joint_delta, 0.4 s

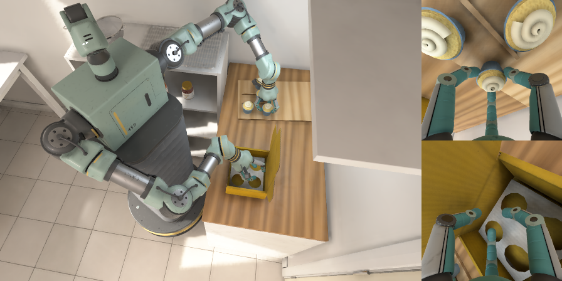R joints 65 -8 -104 86 47 -83 -72, 488 212 72, 60 31 -74, -66 -35 -67, 43, tips 0 -30 146, 26 15 147, -26 15 146. L joints 36 88 -69 104 90 -58 -36, 345 541 57, 16 1 -99, -30 95 -4, 49, tips 0 33 147, 28 -16 146, -29 -17 147. Torso joints 494. Base. Camera 602 -230 1099, -31 38 -87, 79 61 -2

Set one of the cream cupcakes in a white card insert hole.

R587559554676650356539493t500503500i497498500m503498500 L500500500500500499501485t500495499i495503498m506504498 B500500500
